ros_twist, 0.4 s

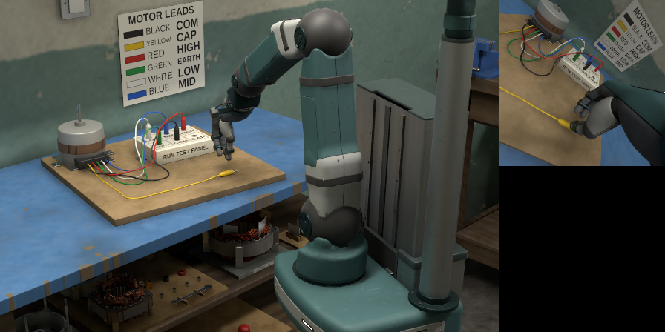R 92 -480 79, -2 0 -100, 7 -100 0, 16, tips 15 31 124, 24 62 125, 6 62 125. Base. Camera 706 1190 760, -35 -86 -37, -93 38 0

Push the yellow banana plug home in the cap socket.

twist: {linear: {x: 0.001, y: -0.001, z: -0.055}, angular: {x: 0.00, y: 0.00, z: 0.00}}
gripper: {position: 0.017}
thumb: {thumb_x: 0.000, thumb_y: 0.000, thumb_z: 0.000}
index: {index_x: 0.000, index_y: 0.000, index_z: 0.000}
middle: {middle_x: 0.000, middle_y: 0.000, middle_z: 0.000}
cmd_vel: {linear: {x: 0.000, y: 0.000}, angular: {z: 0.000}}
